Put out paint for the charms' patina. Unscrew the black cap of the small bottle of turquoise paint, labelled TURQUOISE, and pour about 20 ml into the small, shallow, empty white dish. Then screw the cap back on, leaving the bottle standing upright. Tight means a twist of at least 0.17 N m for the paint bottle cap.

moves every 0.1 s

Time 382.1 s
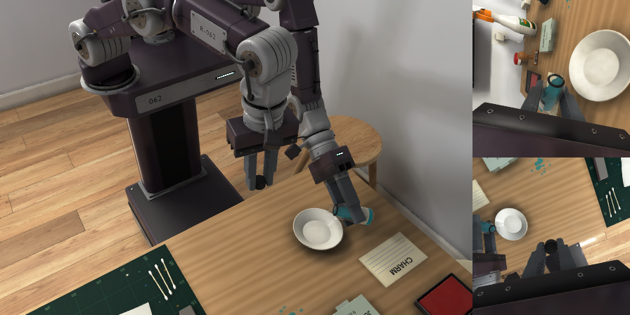C545 R511640370500600500406500467023e466573415 L562668366534550420482586547033e527578449

L498500496506510485500
L498500497506510485500
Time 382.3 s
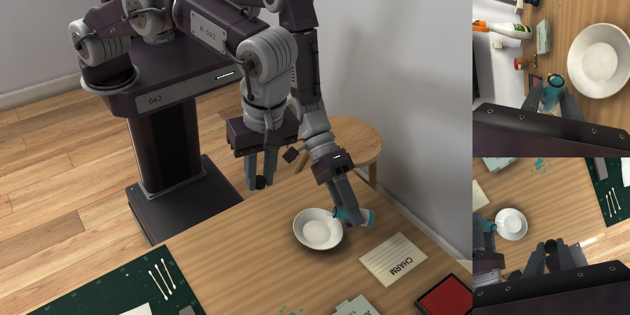C545 R511640370500600500406500467023e466573415 L562668365534550420498585553033e527578449

L498500497506510486500
L497499496505509486500
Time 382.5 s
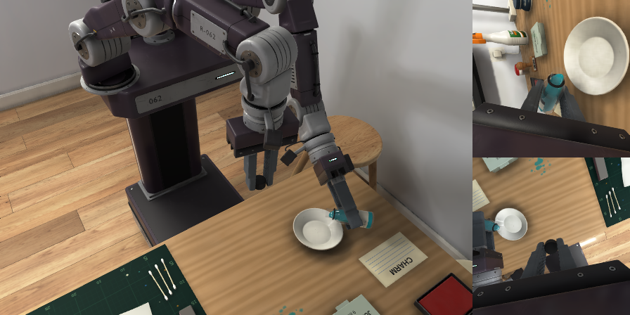C545 R511640370500600500406500467023e466573415 L562669364533550420511582556033e527579448

L497499496505509486500
L497499496505508488500
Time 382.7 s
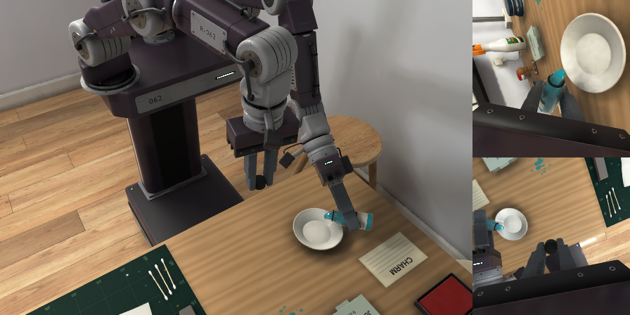C545 R511640370500600500406500467023e466573415 L561669363533550420523578558033e526579448

L497499498504506491500
L498499499502504495500
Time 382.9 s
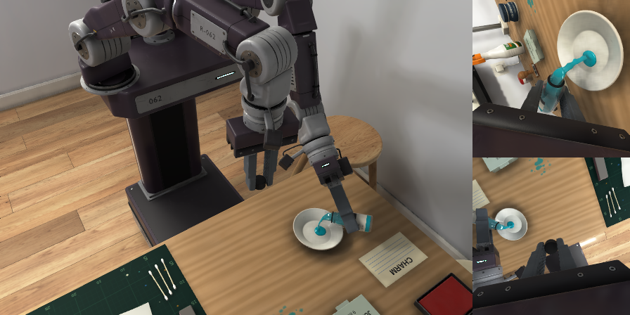C545 R511640370500600500406500467023e466573415 L561669362533550420531574559033e526580448

hold
hold
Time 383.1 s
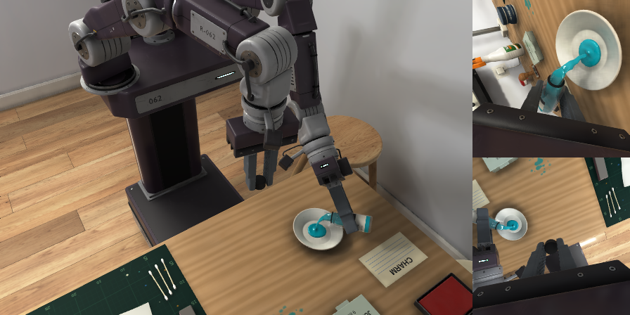C545 R511640370500600500406500467023e466573415 L561669362532550420533573559033e526580448

hold
hold
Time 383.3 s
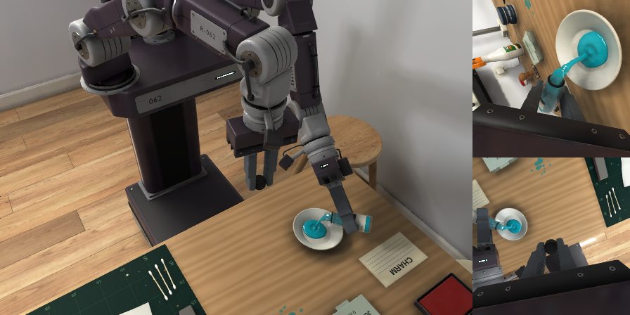C545 R511640370500600500406500467023e466573415 L561669362532550420533573559033e526580448

hold
hold
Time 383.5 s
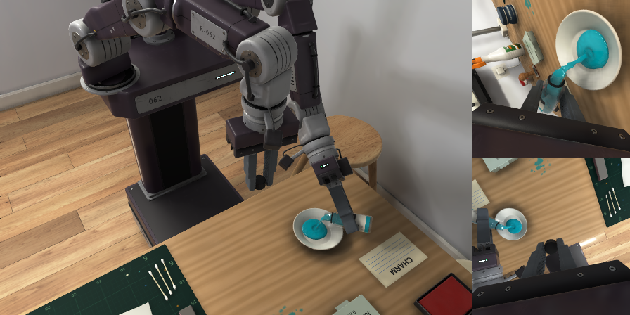C545 R511640370500600500406500467023e466573415 L561669362532550420533573559033e526580448

hold
hold
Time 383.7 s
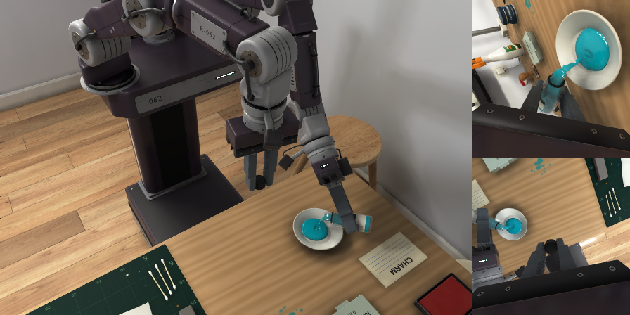C545 R511640370500600500406500467023e466573415 L561669362532550420533573559033e526580448

hold
hold
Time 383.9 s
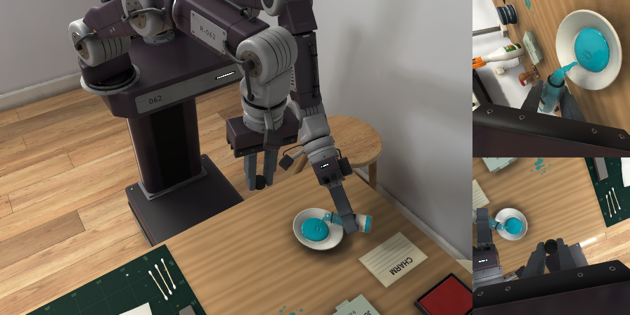C545 R511640370500600500406500467023e466573415 L561669362532550420533573559033e526580448

hold
hold
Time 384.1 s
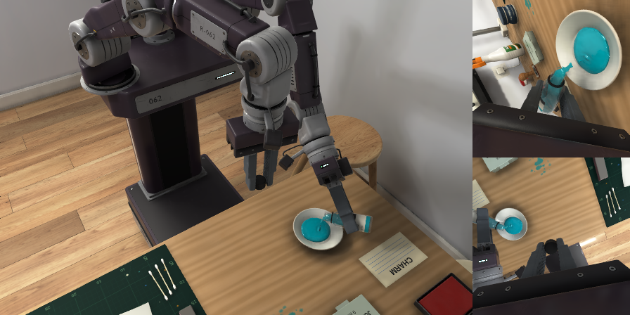C545 R511640370500600500406500467023e466573415 L561669362532550420533573559033e526580448

hold
hold
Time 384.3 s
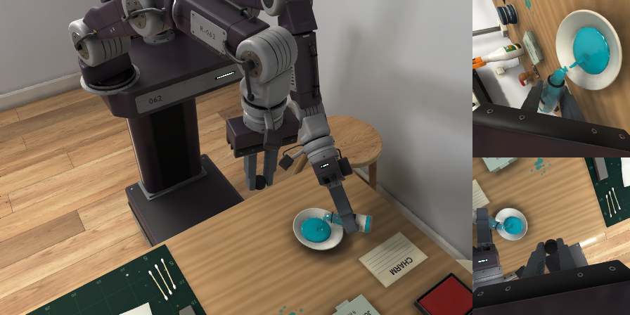C545 R511640370500600500406500467023e466573415 L561669362532550420533573559033e526580448

hold
hold
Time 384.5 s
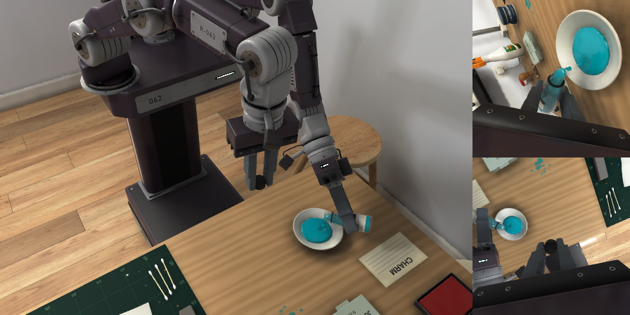C545 R511640370500600500406500467023e466573415 L561669362532550420533573559033e526580448

hold
hold
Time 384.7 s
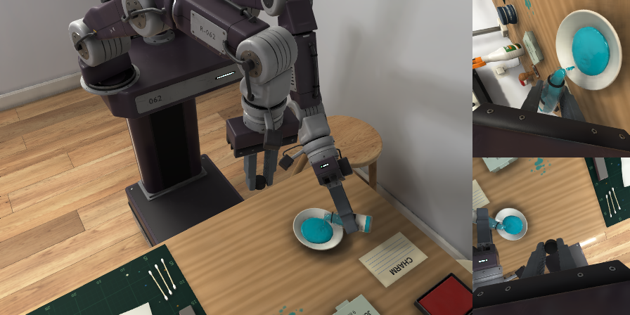C545 R511640370500600500406500467023e466573415 L561669362532550420533573559033e526580448

hold
L501498503497496506500
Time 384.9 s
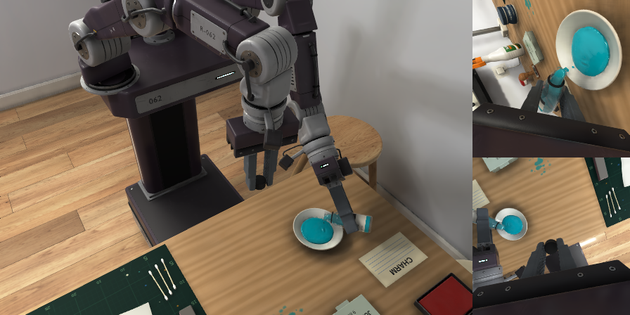C545 R511640370500600500406500467023e466573415 L561669362532550420533573559033e526580448

L502498505495492512500
L502498506494490514500
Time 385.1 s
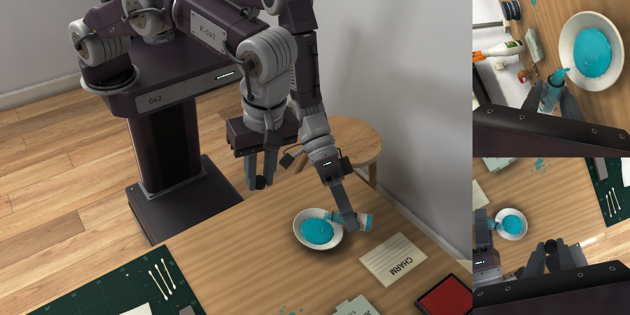C545 R511640370500600500406500467023e466573415 L561668363532550420523578558033e526579448

L502499506494490514500
L502499506494490514500
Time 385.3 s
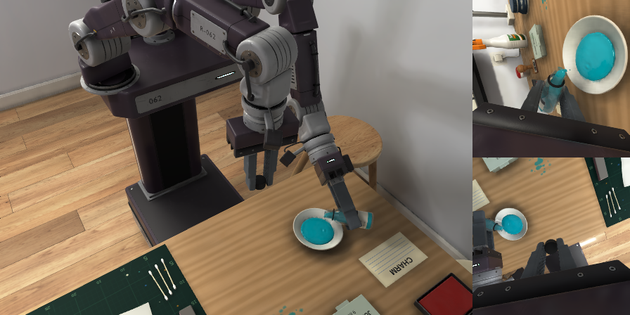C545 R511640370500600500406500467023e466573415 L562668364533550420511582556033e527579448

L501498506494490515500
L501498505494490515500
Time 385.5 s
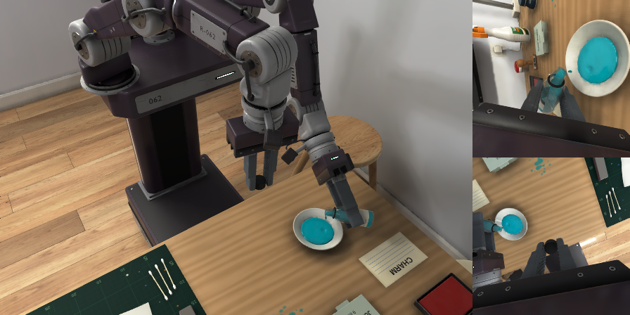C545 R511640370500600500406500467023e466573415 L562668365534550420497585552033e527578449

L500498505494490514500
L499497505494491514500
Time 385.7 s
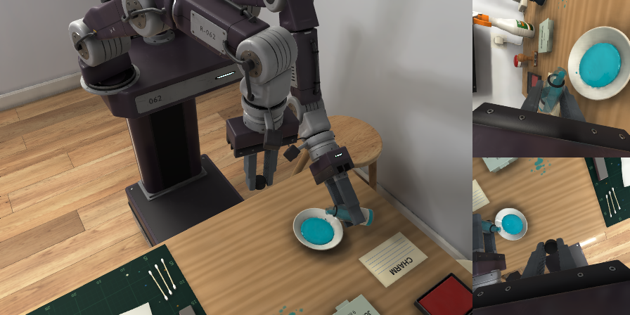C545 R511640370500600500406500467023e466573415 L562668366534550420484587548033e527578449

L499497505494491515500
L499497504494491515500
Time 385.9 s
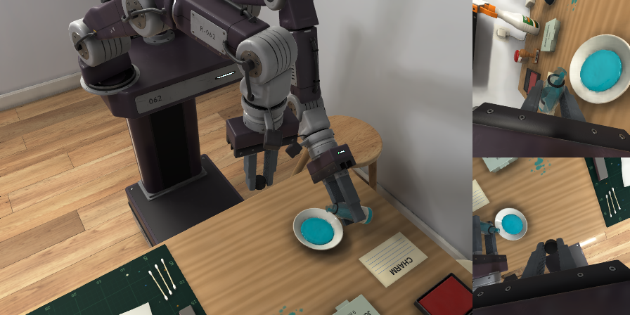C545 R511640370500600500406500467023e466573415 L562668367534550420472586542033e527577449

L496497504494491515500
L488498502494492515500
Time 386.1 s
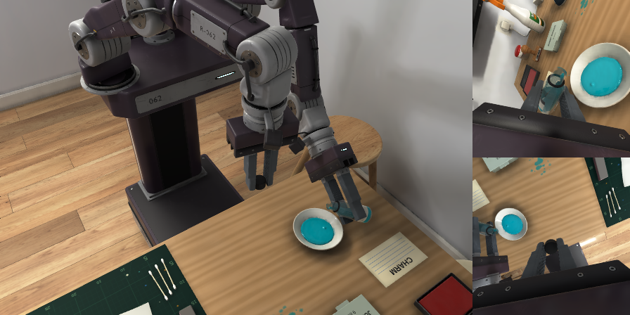C545 R511640370500600500406500467023e466573415 L562667368534550420463585538033e527576450

L480498500493493516500
L476498499493494516500
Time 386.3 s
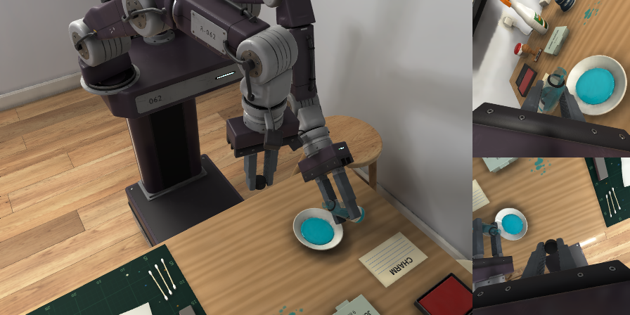C545 R511640370500600500406500467023e466573415 L558667368532550420448580529033e525576449

L475498499494495516500
L475498499494495516500
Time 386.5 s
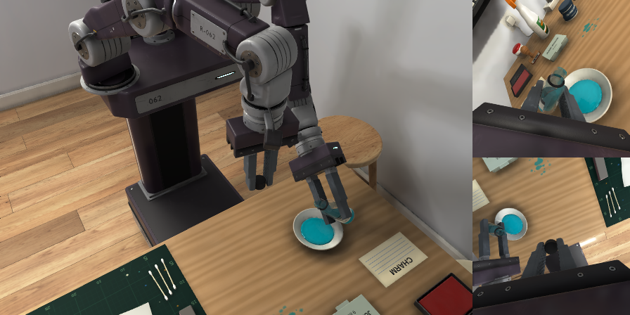C545 R511640370500600500406500467023e466573415 L553667367530550419438575523033e523575449

L474499499494495517500
L474499499494495517500
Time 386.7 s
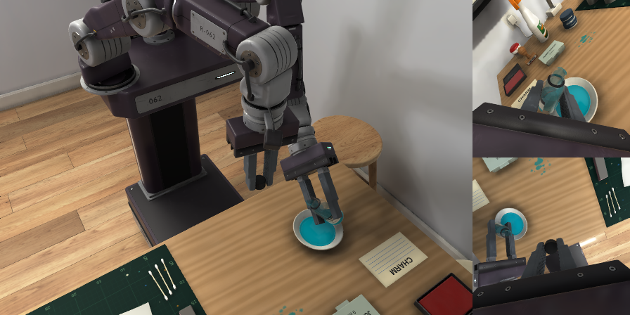C545 R511640370500600500406500467023e466573415 L547667367527550418428567517033e521574449

L474498499495495517500
L474498499495495517500
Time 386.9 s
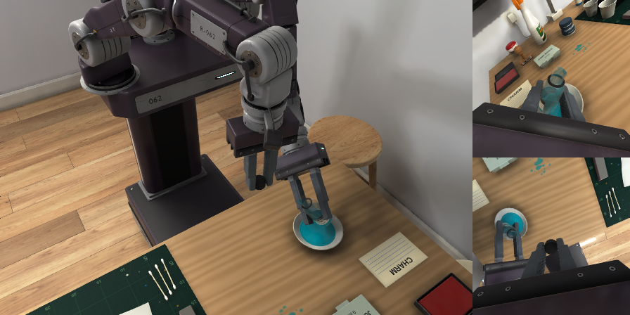C545 R511640370500600500406500467023e466573415 L542667367524550417420558512033e518574448

L473498499496495517500
L473498500496495518500
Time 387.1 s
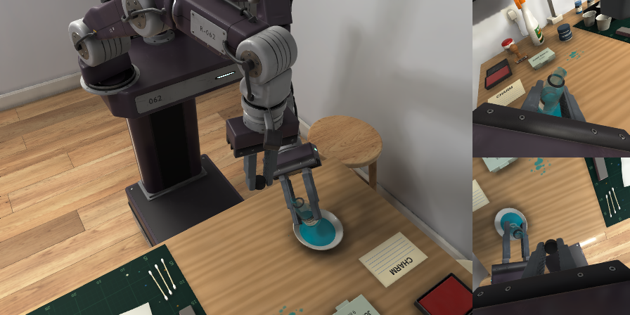C545 R511640370500600500406500467023e466573415 L536666366521550416412548507033e516573448

L473498499496495518500
L471499499496496517500
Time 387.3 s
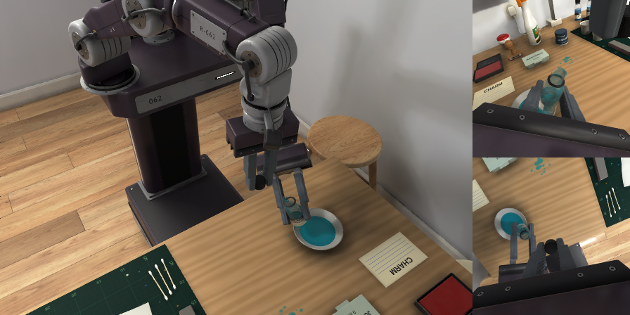C545 R511640370500600500406500467023e466573415 L530666366518550415407536502033e514573448

L470499499497496517500
R499503501 L469498499497496518500
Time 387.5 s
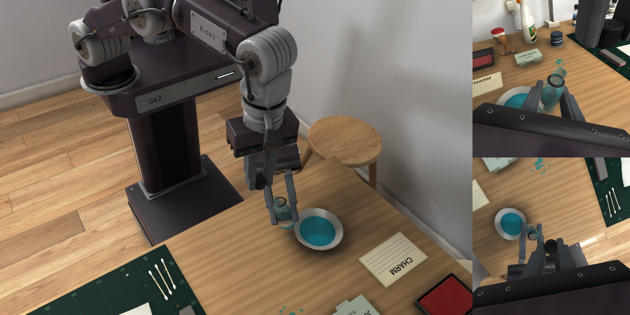C545 R511640370500600500406500467023e466573415 L524666366514550415403524498033e511573447

R499506501 L469498499498496518500
R499508501 L472498500498498515500
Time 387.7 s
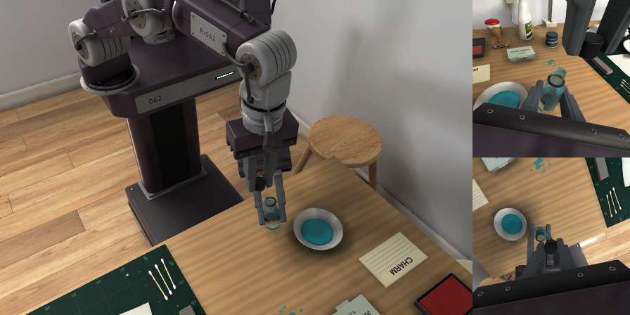C545 R511642370500600500406500467023e466573415 L518666365510550414401510494033e508572447

R500507501 L477498500499499511500
R500504501 L486499500499500506500
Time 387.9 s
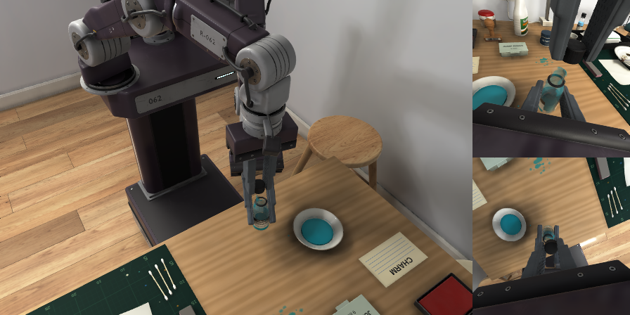C545 R511643370500600500406500467023e466573415 L512666365507550414400502493033e506572447

L495499500500500502500
hold
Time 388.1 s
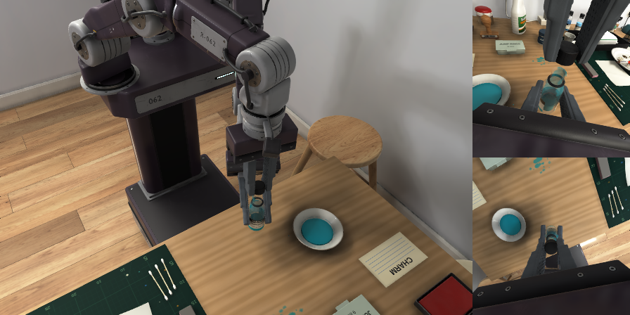C545 R511644370500600500406500467023e466573415 L511666365506550414400500493033e506572447

hold
hold
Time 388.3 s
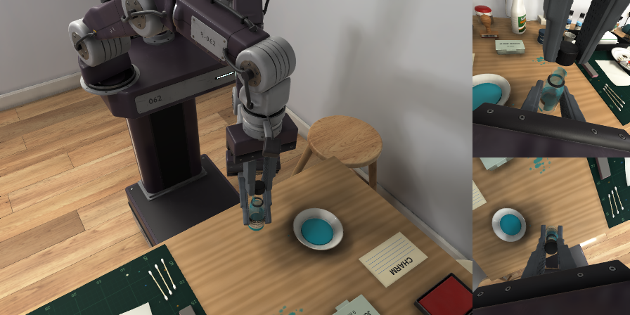C545 R511644370500600500406500467023e466573415 L511666365506550414400500493033e506572447

hold
hold
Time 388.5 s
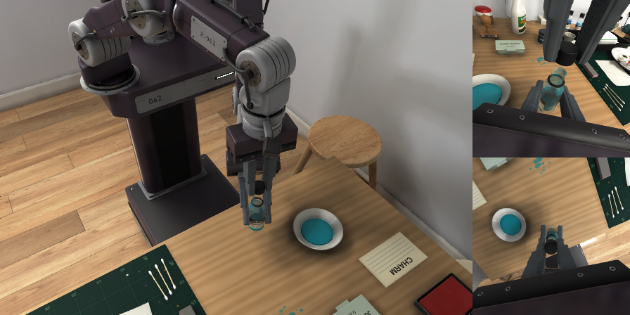C545 R511644370500600500406500467023e466573415 L511666365506550414400500493033e506572447

hold
hold
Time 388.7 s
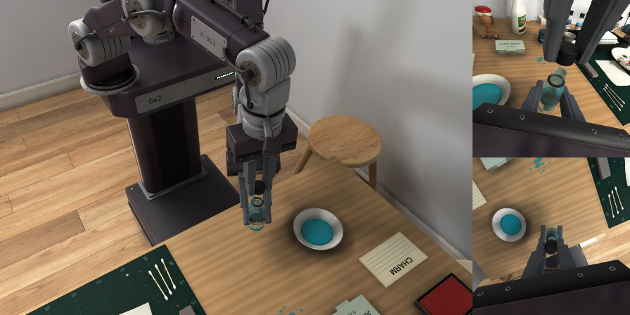C545 R511644370500600500406500467023e466573415 L511666365506550414400500493033e506572447

hold
hold
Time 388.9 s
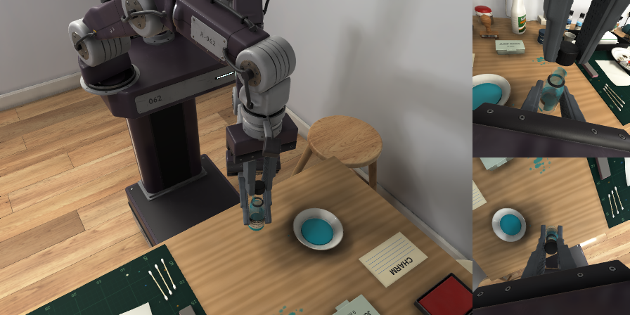C545 R511644370500600500406500467023e466573415 L511666365506550414400500493033e506572447

hold
hold
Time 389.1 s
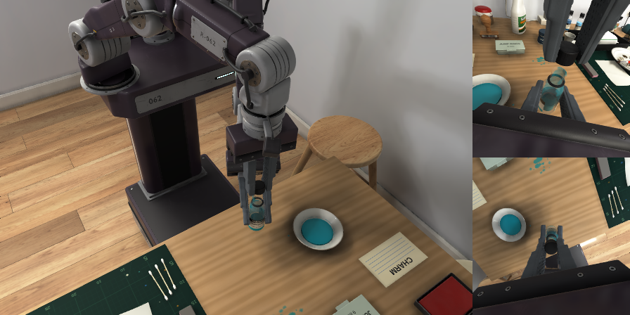C545 R511644370500600500406500467023e466573415 L511666365506550414400500493033e506572447

hold
R499503501
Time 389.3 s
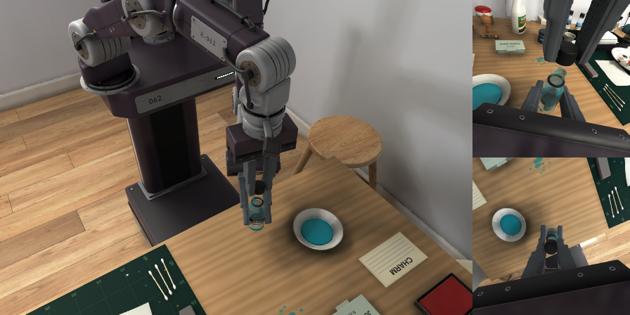C545 R511644370500600500406500467023e466573415 L511666365506550414400500493033e506572447

R499508501
R499511501
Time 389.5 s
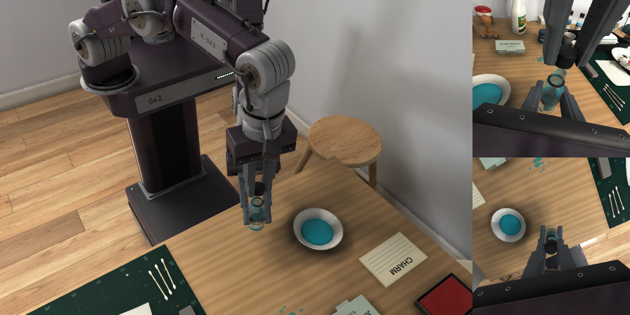C545 R511646370500600500406500467023e466573415 L511666365506550414400500493033e506572447

R499512502 L500499501
R500511501
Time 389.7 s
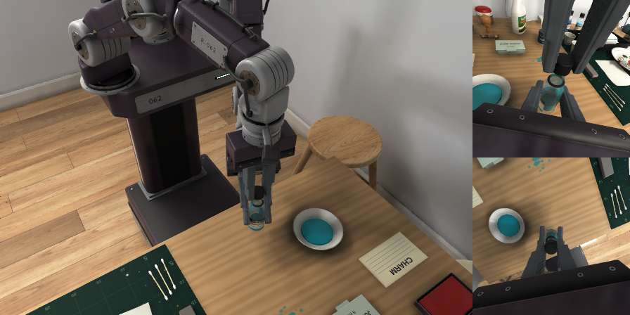C545 R511648370500600500406500467023e466573415 L511666365506550414400500493033e506572447

R500509501
R500507501
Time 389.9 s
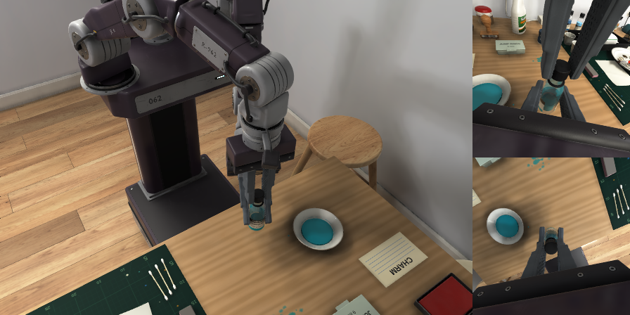C545 R511651370500600500406500467023e466574415 L511666365506550414400500493033e506572447

R499504501499502500500
R499502501499514500500
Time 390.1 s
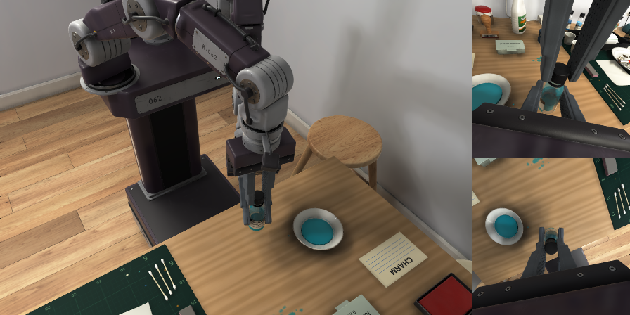C545 R511652370500600500405500468023e466574415 L511666365506550414400500493033e506572447

R500501501500528500500
R500501501500541500500
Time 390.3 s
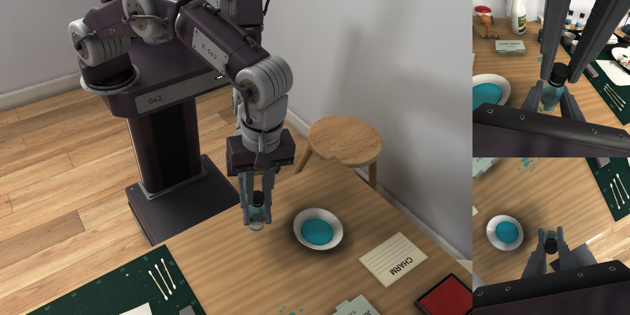C545 R511652370500600500401500486023e466574415 L511666365506550414400500493033e506572447

R500501501500549500500
R499501501499554500500
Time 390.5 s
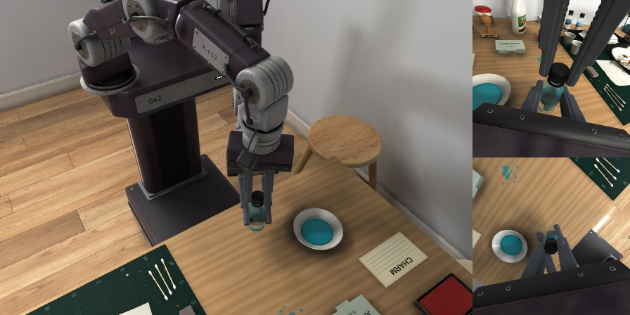C545 R511652370500600500401500512023e466574415 L511666365506550414400500493033e506572447

R499501501499555500500
R499501501500555500500
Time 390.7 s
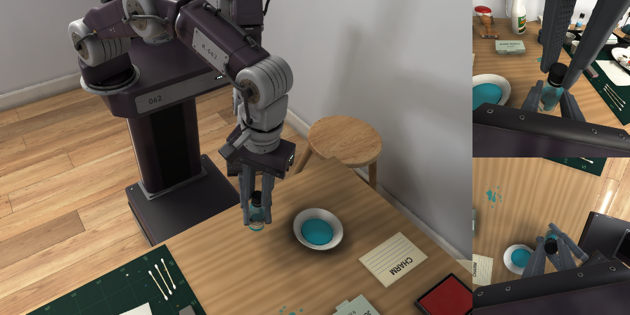C545 R511652370500600500418500558023e466574415 L511666365506550414400500493033e506572447

R499501501500555500500
R500501501500555500500
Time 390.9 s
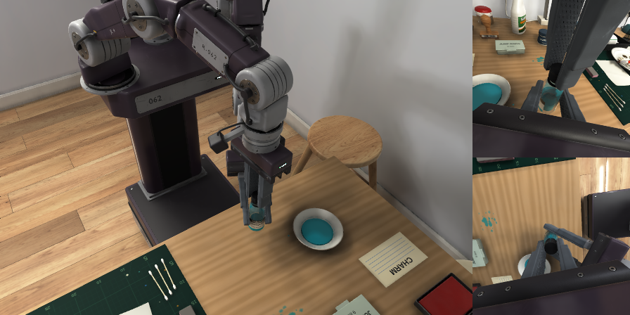C545 R511652370500600500447500585023e466574415 L511666365506550414400500493033e506572447

R500501501500554500500
R499501501500555500500
